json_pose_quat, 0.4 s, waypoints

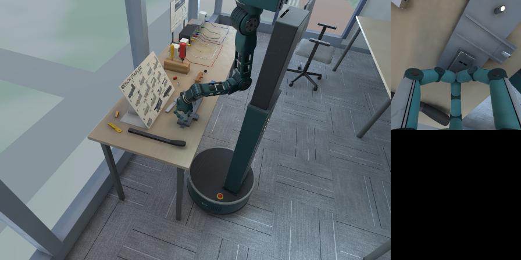R 265 176 40, 0 0 -100, -97 -22 0, 3, tips 0 -10 136, 9 5 136, -9 5 136. Base. Camera -261 1054 1024, 31 -62 -72, -86 -51 7
{"arm": {"position": [0.265, 0.176, 0.040], "rotation": [0.000, -0.782, 0.623, 0.001], "gripper": 0.003, "thumb": [0.000, -0.010, 0.136], "index": [0.009, 0.005, 0.136], "middle": [-0.009, 0.005, 0.136]}, "base": [0.000, 0.000, 0.000]}

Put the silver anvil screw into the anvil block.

{"arm": {"position": [0.265, 0.175, 0.033], "gripper": 0.000, "thumb": [0.000, -0.009, 0.135], "index": [0.007, 0.003, 0.134], "middle": [-0.007, 0.003, 0.134]}}
